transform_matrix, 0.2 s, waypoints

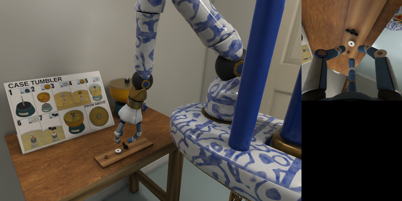R 344 234 85, 23 19 -95, -95 25 -18, 37, tips 0 -27 147, 23 13 147, -23 13 147. Base. Camera -223 613 510, 68 -63 -36, -67 -74 3
matrix: -0.201 -0.952 0.232 0.344 -0.950 0.247 0.192 0.234 -0.240 -0.181 -0.954 0.085; gripper: 0.037; thumb: 0.000 -0.027 0.147; index: 0.023 0.013 0.147; middle: -0.023 0.013 0.147
base: 0.000 0.000 0.000

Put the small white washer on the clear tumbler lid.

matrix: -0.218 -0.965 0.146 0.350 -0.965 0.236 0.117 0.239 -0.147 -0.116 -0.982 0.071; index: 0.023 0.014 0.147; middle: -0.023 0.014 0.147
